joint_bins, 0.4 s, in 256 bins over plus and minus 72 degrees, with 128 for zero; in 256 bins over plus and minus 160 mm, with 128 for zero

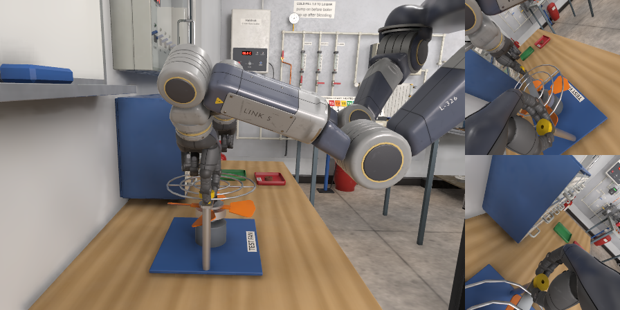R joints -39 55 32 58 -65 -103 80, 576 -112 165, 0 1 -100, 19 -98 -1, 21, tips 16 29 124, 23 63 125, 7 65 125, -10 43 56, -22 42 51. L joints -1 54 9 54 31 -110 -88, 571 124 165, 1 0 -100, 8 100 0, 19, tips 17 -29 124, 24 -62 125, 6 -65 125, -10 -43 56, -22 -42 51. Torso joints 536. Base. Camera 521 693 359, 1 -98 -21, -100 -1 2

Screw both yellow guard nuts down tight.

137 144 134 97 124 114 174 13 128 133 126 128 125 127 128 126 126 128 128 128 128 128 128 129 146 116 95 130 120 90 10 128 126 127 128 129 128 128 129 128 128 128 128 128 128 128 128 128 128 128
